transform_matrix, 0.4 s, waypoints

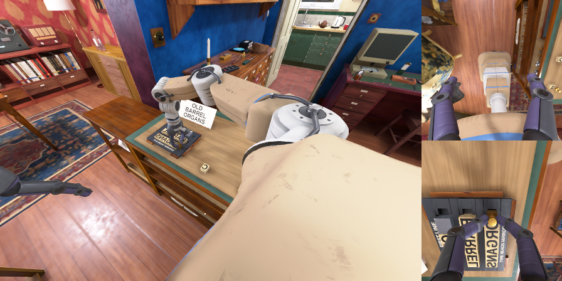R 478 -421 67, 0 0 -100, 5 100 0, 10, tips 0 -13 146, 0 13 147. L 346 30 339, 0 0 -100, 0 -100 0, 126, tips 0 75 146, 0 -74 147. Base. Head -58 45. Camera 63 -72 613, 37 -60 -71, -85 -53 0
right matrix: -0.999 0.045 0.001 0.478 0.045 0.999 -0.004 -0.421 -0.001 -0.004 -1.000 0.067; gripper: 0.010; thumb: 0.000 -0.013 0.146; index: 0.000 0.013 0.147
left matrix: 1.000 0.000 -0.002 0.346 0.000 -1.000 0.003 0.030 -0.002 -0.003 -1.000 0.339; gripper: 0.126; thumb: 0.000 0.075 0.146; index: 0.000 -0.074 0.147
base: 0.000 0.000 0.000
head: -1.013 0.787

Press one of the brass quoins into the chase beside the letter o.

right matrix: -0.999 0.045 0.001 0.478 0.045 0.999 -0.004 -0.420 -0.001 -0.004 -1.000 0.053; gripper: 0.000; thumb: 0.000 -0.003 0.142; index: 0.000 -0.001 0.141
